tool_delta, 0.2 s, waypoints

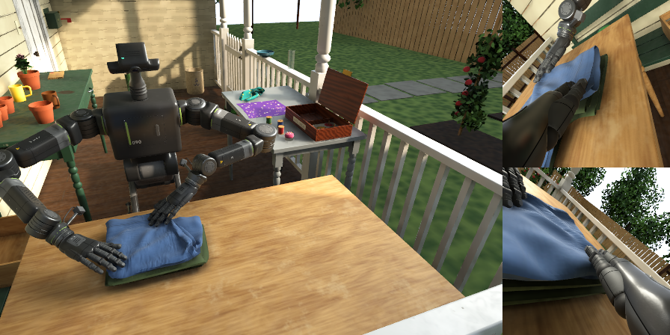R -442 752 700, 39 91 -15, 85 -42 -33, 31, tips 57 103 74, 27 145 96, 4 153 102, -18 145 97, -40 124 85. L -277 748 940, -14 98 -12, 67 18 72, 30, tips 56 -103 75, 27 -144 97, 5 -153 102, -18 -145 98, -40 -123 85. Base. Camera 756, 0 50 87, 100 0 0

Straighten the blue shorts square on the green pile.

R494496518500499501499t499501500i500499501m500500500r500499501l500501499 L499501504497500499497t500501501i499500500m498505505r499501502l501500500
